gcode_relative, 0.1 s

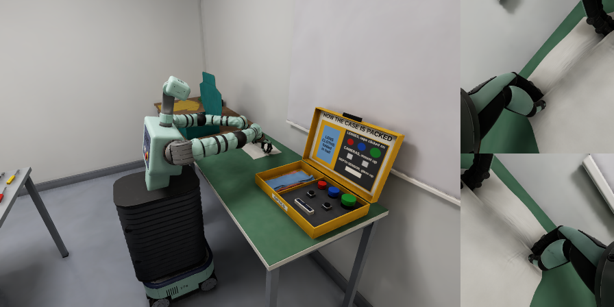R 710 30 812, 0 0 -100, 100 1 0, 2, tips 13 34 102, 18 47 104, 3 51 105. L 710 195 812, 1 0 -100, -100 0 -1, 2, tips 13 -35 102, 18 -49 104, 4 -50 104. Base. Camera -69 -1199 1556, 34 82 -46, 91 -41 -4

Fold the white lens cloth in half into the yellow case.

T1 G91 G1 X0.0 Y0.0 Z0.0 A0.0 B0.0 C0.0 S0.0
T2 G91 G1 X0.0 Y0.0 Z0.0 A0.0 B0.0 C0.0 S0.0
T2 M100 (thumb) 0.8 -1.5 -0.2
